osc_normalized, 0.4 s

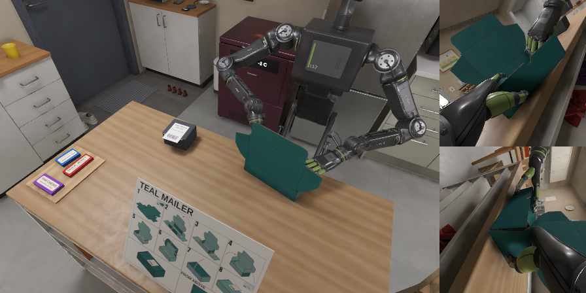R 518 -121 877, 63 -9 -77, 20 98 5, 6, tips 15 42 123, 21 62 124, 4 64 124, -13 65 121, -27 76 109. L 487 115 857, 38 -28 -88, -71 52 -47, 75, tips 58 -59 110, 27 -143 96, 4 -153 102, -17 -145 97, -39 -122 87. Base. Camera 1264 99 1702, -62 -33 -71, -50 87 3

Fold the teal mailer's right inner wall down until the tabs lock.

[-0.001, -0.003, -0.045, 0.001, -0.013, -0.007, 1.00, 0.000, 0.000, 0.000, 0.000, 0.000, 0.000, 0.000, 0.000, 0.000, 0.000, 0.000, 0.000, 0.000, 0.000, 0.000, -0.002, 0.000, 0.001, 0.000, 0.000, 0.000, -0.52, 0.000, 0.000, 0.000, 0.000, 0.000, 0.000, 0.000, 0.000, 0.000, 0.000, 0.000, 0.000, 0.000, 0.000, 0.000, 0.000, 0.000, 0.000]
